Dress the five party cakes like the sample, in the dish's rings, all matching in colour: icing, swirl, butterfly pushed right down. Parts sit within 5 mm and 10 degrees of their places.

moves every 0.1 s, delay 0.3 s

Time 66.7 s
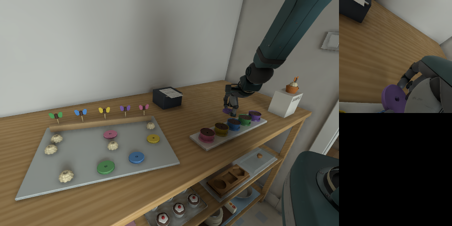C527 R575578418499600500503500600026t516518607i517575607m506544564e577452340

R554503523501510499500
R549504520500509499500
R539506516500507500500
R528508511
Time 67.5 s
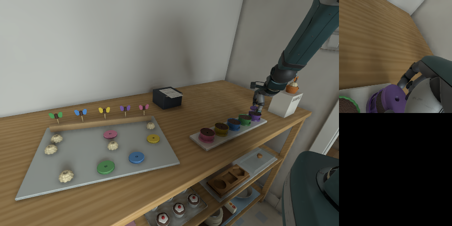C527 R609581433500600500525500597026t516518607i517575607m506544564e591461349

hold
hold
R499505500
R498509500
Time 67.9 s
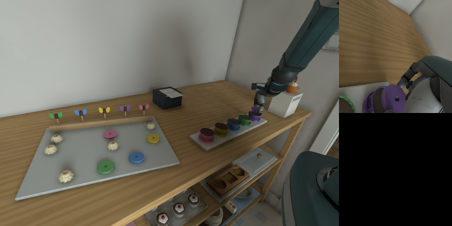C527 R610581433500600500526500597026t516518607i517575607m506544564e591461349

R498510500
R499508500
R500504500
hold
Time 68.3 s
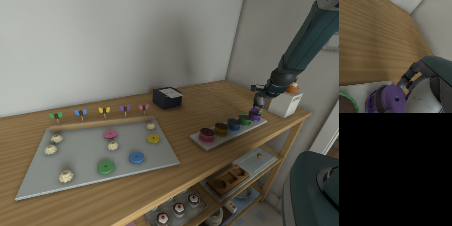C527 R609584433500600500526500597026t516518607i517575607m506544564e591463350

R500500500
hold
Rt500502499i500497499m500501500
Rt500501500i500499500m500501500
R499498500t499499500i500501500m500499500
R497491498t500496501i500503500m500499500
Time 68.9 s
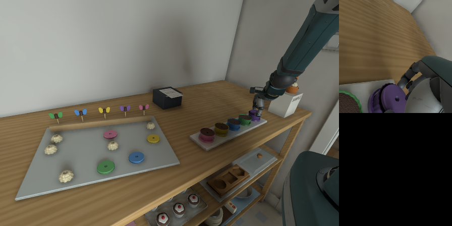C527 R609585433500600500526500597026t516518607i517575607m506544564e591463351

R493485495500499500500t500496502i500503501
R481484488500497500500t500497502
R469487482500495500500t500499501m500500504
R459491476500493500500i499500501m500500506
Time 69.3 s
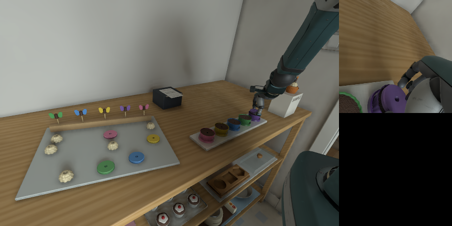C527 R608582432500600500525500597031t516515608i516578608m506543564e590461349

R454495472499491500500m500500506
R451498471499490500500m500500506
R451499471499490500500
R450500471500490501500
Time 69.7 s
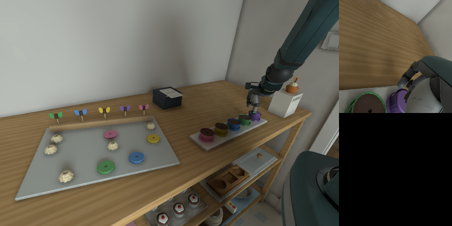C527 R593578422500600501515499599032t516514609i516579609m506543570e584454342

R449500471500489501500
R449500471500488500500
R449501471499488500500
R449501471499488501500
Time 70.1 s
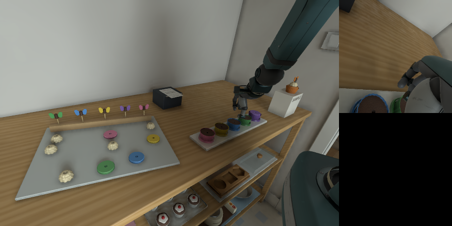C527 R573578410500600501501499600032t516514609i515579609m506543574e576449337

R448500470499487501500
R448500470500486501500
R448500470500486500500
R448500470500485501500
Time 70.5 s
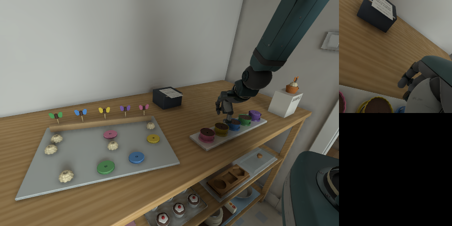C527 R553578398500600500483500598032t516514609i515579609m506543574e568446332

R447500470499485501500
R447500469499485500500
R447500470499484501500
R447500469500484501500
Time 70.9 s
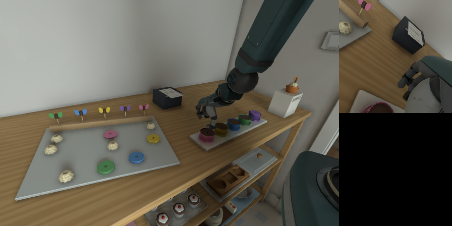C527 R533578386500600501462500593032t516514609i515579609m506543574e561445327

R448500469500485501500
R448500469499485501500
R447500469499485501500
R447500468500485501500
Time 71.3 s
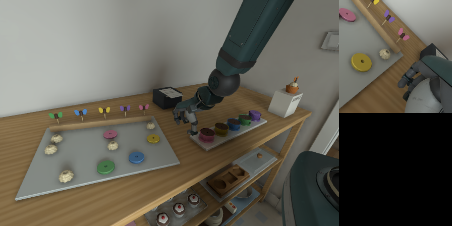C527 R513578374500600501443500582032t516514609i515579609m506543574e553445323

R448500468500485500500
R448500468499486500500
R448501468499486501500
R448503468500487501500
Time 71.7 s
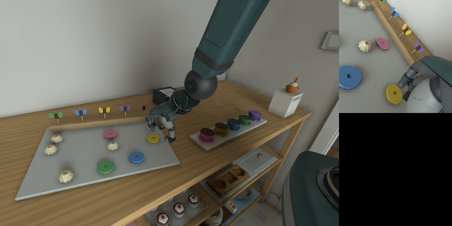C527 R493578363500600501427500568032t516514609i515579609m506543574e545446319

R449505468500488501500
R455509471499490501500
R462513476500492500500
R474516483500494500500
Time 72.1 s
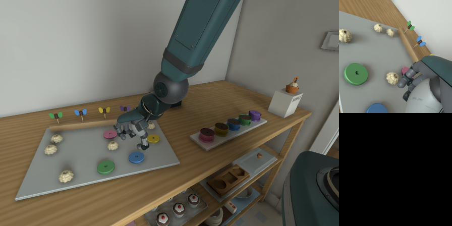C527 R472579350500600500415500553032t516514609i515579609m506543574e535450315

R485516490
R493510495500499501500
hold
hold
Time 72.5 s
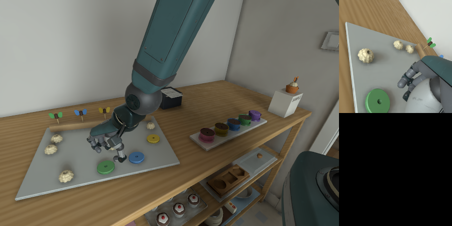C527 R461585344501600500411501545032t516514609i515579609m506543574e526455315

R500500499
R500501499
R500506500
R500511500
R500515500
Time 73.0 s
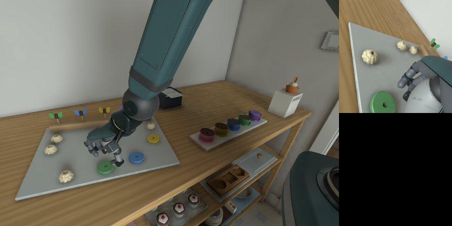C527 R460586343500600500411500545032t516514609i515579609m506543574e525456315

R500515500
R501513500
R500509500
hold
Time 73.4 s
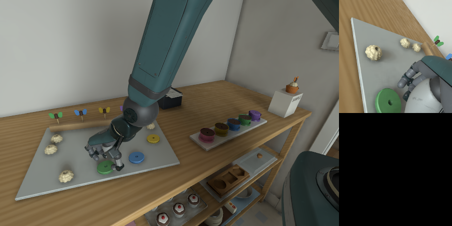C527 R461591343500600500411500545032t516514609i515579609m506543574e522459316

hold
Ri500501500
hold
Rt501505498i501496498
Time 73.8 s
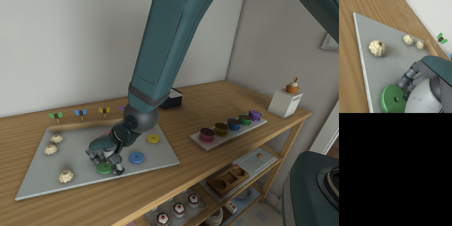C527 R461593343500600500411500545032t515514608i516579609m506543574e521461317

hold
R500501500i501496499
Rt500499500i500501500
Rt500501501i500498500m500500498
Rm500500497
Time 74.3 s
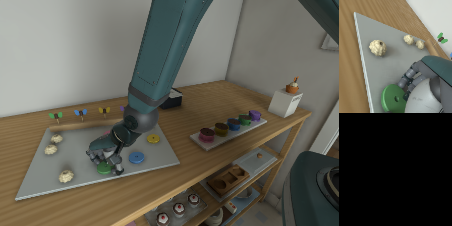C527 R461594343500600500411500545028t516517607i516577608m506543574e521461317

R500498500t500505499i500495499m500500497
R500493500m500500497
R502486501m500500497
R507478504500501500500m500500497
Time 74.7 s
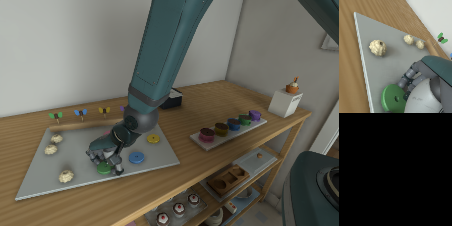C527 R461594343500600500411500545028t516517608i516576608m506543571e521461317

R514473508500503500500m500500497
R525472515500506500500m500500497
R535477521500509500500
R543484526500511500500
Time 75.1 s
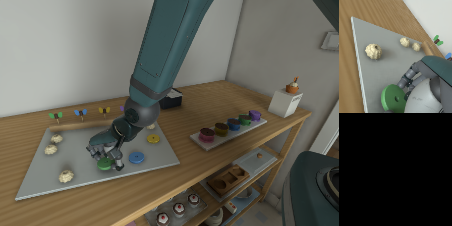C527 R462587344500600500411499546026t516519607i516576608m506543568e527455315

R547491529500512499500m500501499
R548496531500513499500
R549499531500513499500
R550500531500514499500
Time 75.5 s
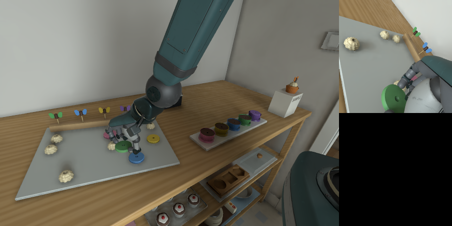C527 R477578352499600500418499557026t516519607i516576608m506543565e539448316

R551501532500514499500
R551501532500515499500
R551500532500515500500
R552500532501515500500
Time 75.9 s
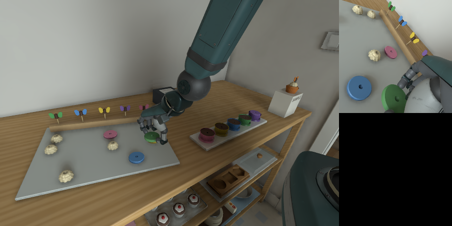C527 R497578364499600500431500572026t516519607i516576608m506544565e548445319

R552500532501516499500
R552501532500516499500
R552501532500516499500
R553500531501515499500
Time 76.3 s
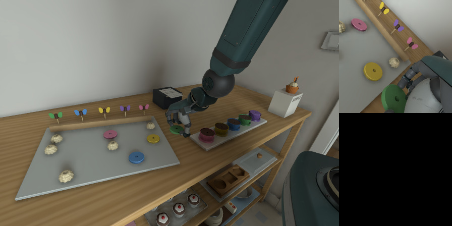C527 R517578376499600500448500585026t516519607i516576608m506544565e555445324

R553500531501515499500
R553500531500515499500
R552500531500515499500
R552500531501514499500
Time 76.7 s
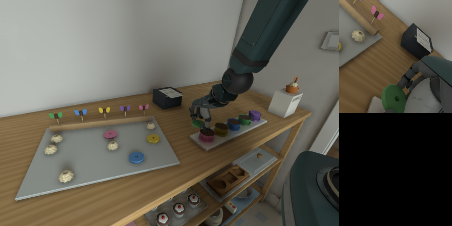C527 R537578388499600500468500595026t516519607i516576608m506544565e563445328

R553501531501513499500
R553501531500513499500
R553501530500513499500
R553501530500512499500
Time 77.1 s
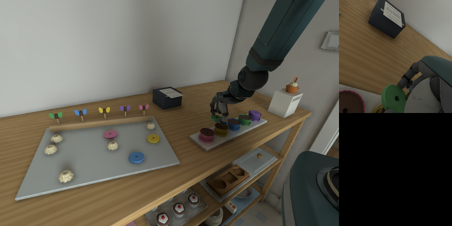C527 R557578400499600500488500599026t516519607i516576608m506544565e571447333

R551502529501511499500
R546503526501509499500
R539505521500508499500
R529508515500506500500
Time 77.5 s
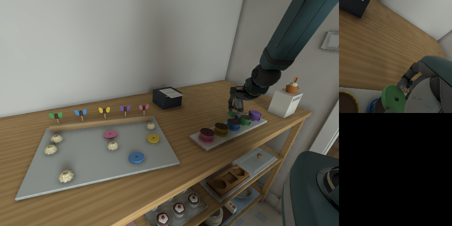C527 R577578413500600500505501600026t516519607i516576608m506544565e578451339

R519508510
R510505505501501499500
hold
hold
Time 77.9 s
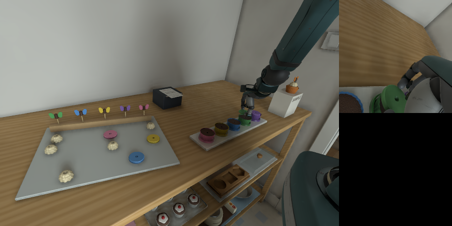C527 R591581420499600499515501599026t516519607i516576608m506544565e584455344

hold
R500504500
R499509500
R499510500i501496499
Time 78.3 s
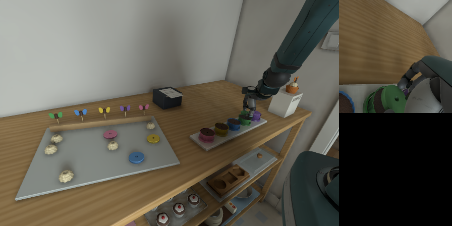C527 R593581421500600500516500599026t516519607i516576608m506544565e584455344

R499508500
hold
R500501500
hold
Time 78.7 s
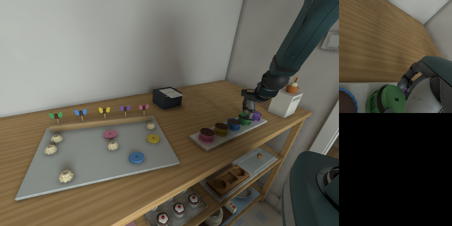C527 R592585421500600500516500599026t516519607i516575608m506544565e584457346

hold
Rt500502500i500498500
R499497500t500499500i500500501
R497491498t499498501i500502500
R492486495500499500500t499496502i499504501
R480485488500496500500
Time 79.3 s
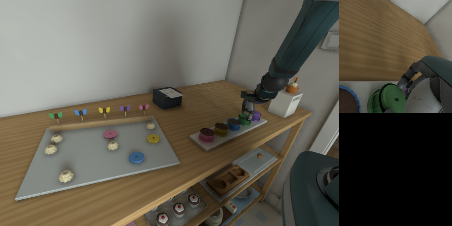C527 R592585421500600500516500599026t516519607i517575608m506544565e584457346

R467487481500493500500t500498501m500499505
R458491474499491500500m500500506
R452495471499489500500m500499507
R449498471500488500500m500500505
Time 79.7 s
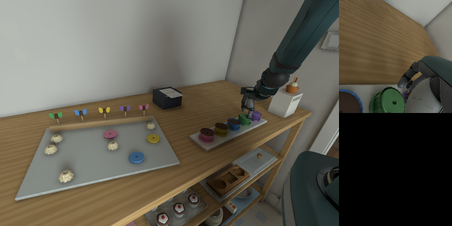C527 R587580418500600501512499599032t515515609i516579609m506544565e581452341

R448499471500488500500
R448500470500487501500
R447500469499487501500m500500501
R447501470499486501500
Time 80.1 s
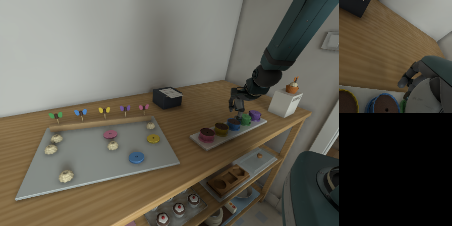C527 R568578406501600501496499600032t515515609i516579609m506543573e573448334

R447500470499485500500
R447500469500485500500
R446500469500485501500
R446501469500484501500
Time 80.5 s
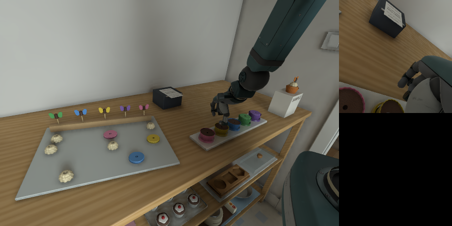C527 R547578394501600500477500597032t515515609i516579609m506543574e565445329

R446500469499484501500
R446500468499484501500
R446500468499484501500
R446501468500484501500
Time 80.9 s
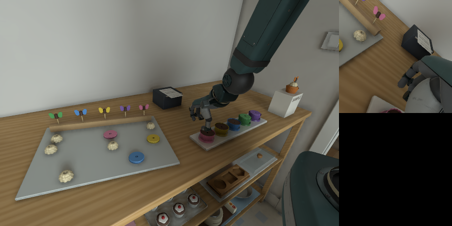C527 R527578382501600501456500590032t515515609i516579609m506543574e557445324

R446501468500484501500
R446502468499485501500
R447505468499486501500
R452510471499487501500
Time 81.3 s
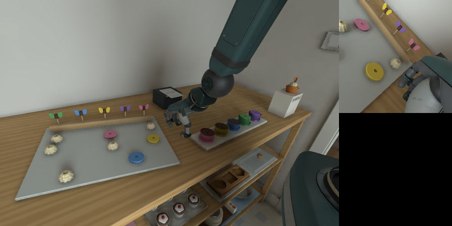C527 R506578370500600501437500577032t515515609i516579609m506543574e549445320

R459513475500489500500
R472516482500493501500
R484516489500496501500
R493511494
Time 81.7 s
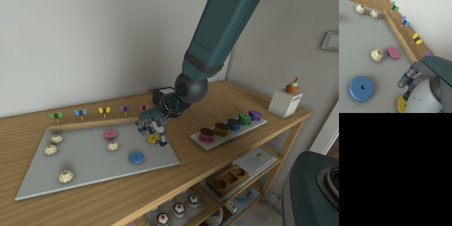C527 R487581359501600500423500563032t515515609i516579609m506543574e539449319

R496504498
hold
hold
R500506499
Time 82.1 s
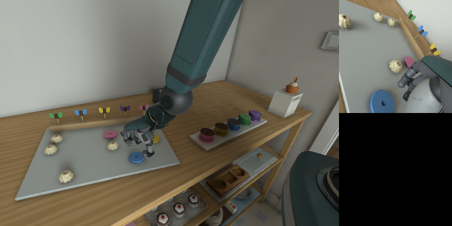C527 R481586355500600500419500559032t515515609i516579609m506543574e534452320

R500511499
R500515500
R500515501
R501513500
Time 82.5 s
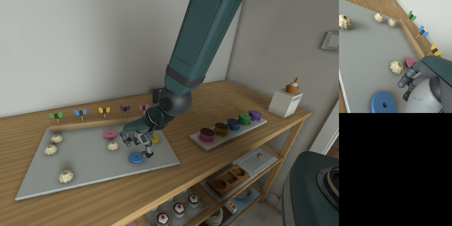C527 R481587355500600500419500559032t515515609i516579609m506543574e532454321

R500509500
R500505500
hold
hold
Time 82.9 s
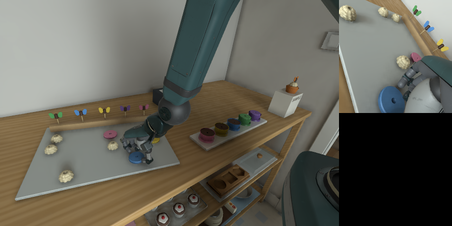C527 R481593355500600500419500559032t515515609i516579609m506543574e529457324

Rt500499500
Rt501504498i501495498
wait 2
Rt500500499
Rt500502500i501496499m500500498
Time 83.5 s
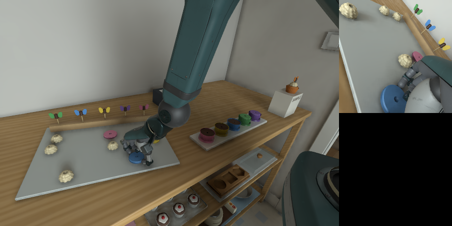C527 R481594355500600500419500559029t516516607i516577608m506543574e529458324

Rt500503500m500500497
R500499500i501495499m500500497
R500493500t500504499m500500497
R501486501m500500497
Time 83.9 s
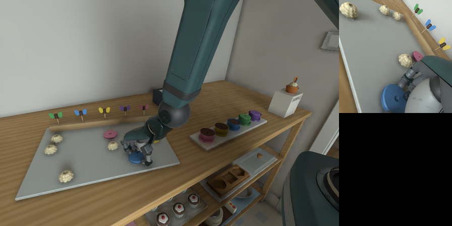C527 R481594355500600500419500559027t516517607i517575607m506543573e529458324

R505478504500502500500m500500497
R512473508500504500500i500496499m500500497
R522472517500507500500
R532475526500510500500m500500497
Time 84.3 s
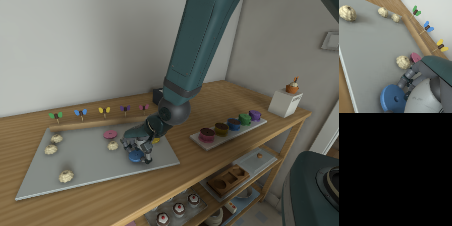C527 R481590355500600500420500559026t516518607i517574607m506543569e532454322

R540483533500513499500
R544491536500514499500
R547497537500515499500
R548499537500515499500
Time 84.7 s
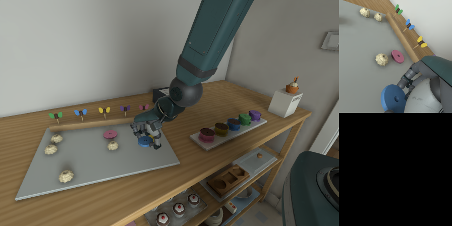C527 R491579363499600500427499568026t516518607i516574607m506543566e544447320

R550500535500515500500
R552501534501515500500
R553501532501515499500
R554501531500515499500
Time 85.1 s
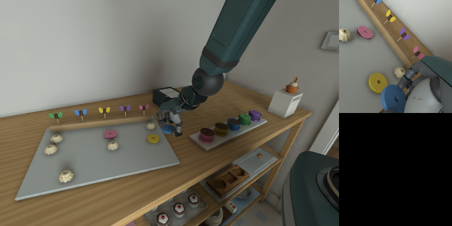C527 R509577377500600500443500582026t516518607i516574607m506543565e552446324

R555500529500516499500
R556500528500515499500
R557500526500515499500
R558501525501515499500
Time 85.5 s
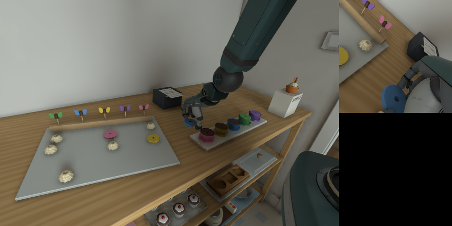C527 R530578389499600500462500593026t516518607i516574607m506543565e560446329

R558501525501515500500
R557502524500514499500
R553504521500513499500
R546505518500511499500
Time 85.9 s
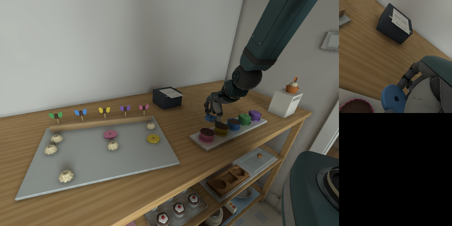C527 R552578399499600500483500599026t516518607i516574607m506543565e569447332

R535507514501508499500
R524509509501505499500
R514506504
hold
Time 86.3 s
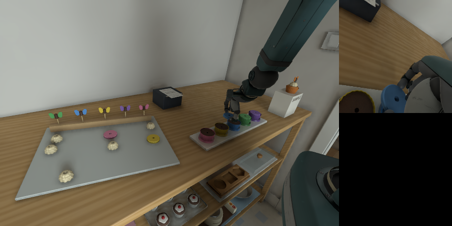C527 R571579407499600500500500600026t516518607i516574607m506543565e576450337

hold
R501500500
hold
hold
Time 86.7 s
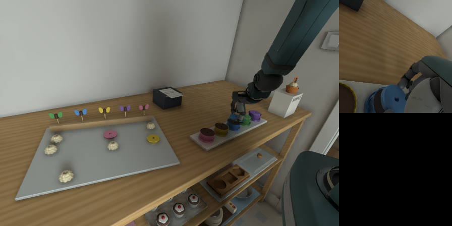C527 R575581409500600500503500600026t516518607i516574607m506543565e577451339

R500505500
R499509500
R499510500
R500508500
R500504500
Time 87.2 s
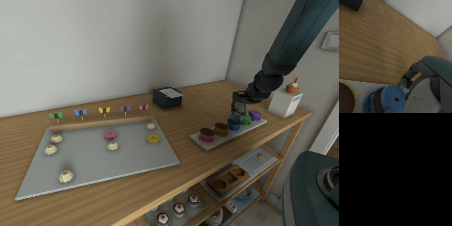C527 R576582409500600500503500600026t516518607i516574607m506543565e577452340

hold
hold
hold
Rt500502500i500498500m500501500
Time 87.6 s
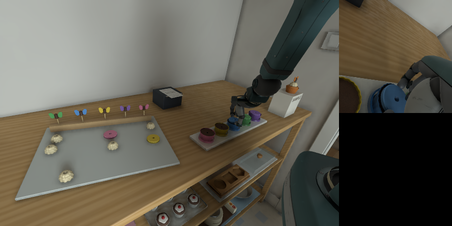C527 R576585409500600500503500600026t516518607i516574607m506543565e577453342

R500498500t500501500i500499500m500500501
R497492499t500498500i500502500m500499500
R492486497500498500500t499496502i499504501m500499500
R480484493500495500500t499496502
R467487488499492500500t499498501m500500502
R457491485499490500500m500500505
